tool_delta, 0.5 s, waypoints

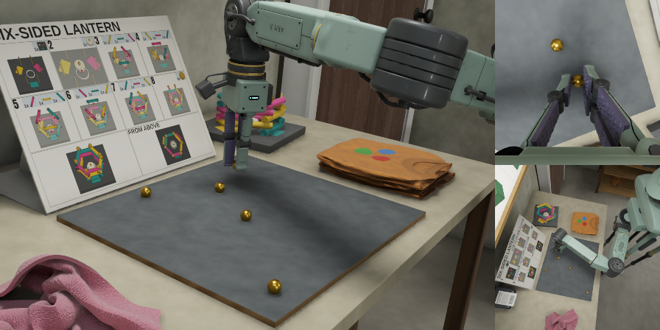R 14 357 1048, 0 100 0, -39 0 92, 15. Base. Camera 415, 3 33 94, 100 -8 0

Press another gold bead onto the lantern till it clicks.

R467583433500500512485
